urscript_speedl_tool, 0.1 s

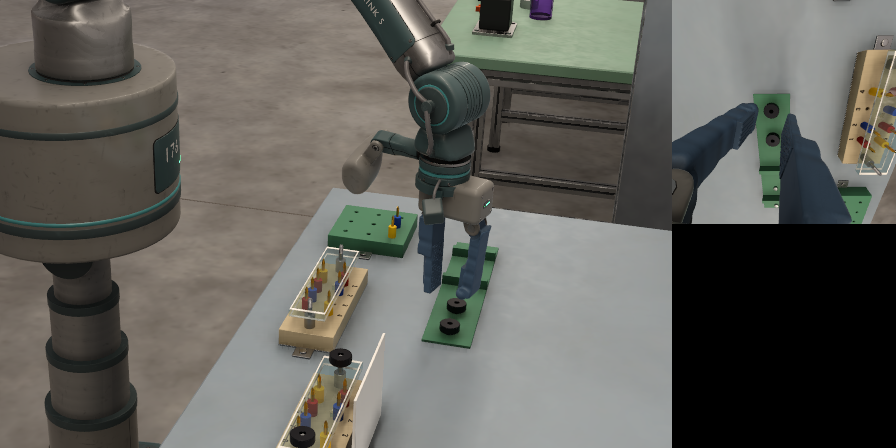R 149 676 1273, 1 100 0, -85 0 52, 33. Camera 752, 1 43 91, 100 -3 0

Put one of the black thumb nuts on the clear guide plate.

speedl(in_tool([-0.002, -0.009, 0.083, 0.01, 0.02, -0.73]), a=5)
rq_move(160)
